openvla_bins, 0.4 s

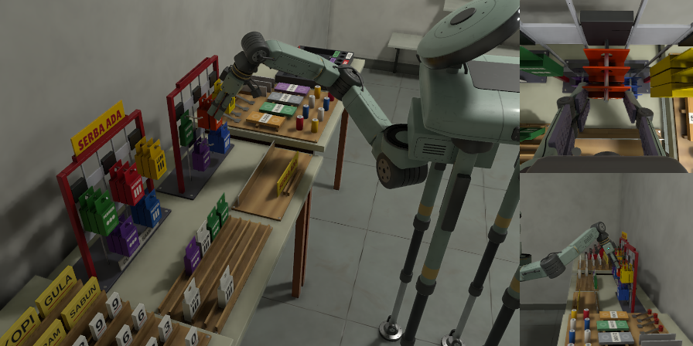R -127 -205 1492, -46 60 65, 34 -55 76, 51. Base. Camera 1729, 0 -81 -59

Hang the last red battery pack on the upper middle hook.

128 128 128 128 128 128 128 128 128 128
